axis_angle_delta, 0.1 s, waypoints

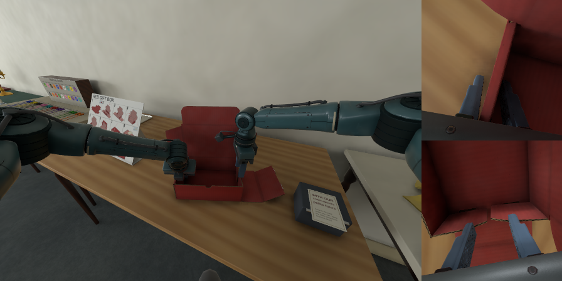R 521 -115 864, 2 1 -100, 100 2 2, 46. L 547 118 804, 44 10 -89, 2 -100 -10, 24. Base. Camera 115 -1 1244, 85 0 -53, -1 -100 0

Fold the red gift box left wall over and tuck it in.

right position: -0.2 0.1 -0.7; rotation: -0.29 0.94 0.17 1.0; gripper: 4.6
left position: 0.2 0.4 -2.2; rotation: 0.32 -0.94 -0.08 1.1; gripper: 1.3
base: 0.0 0.0 0.0
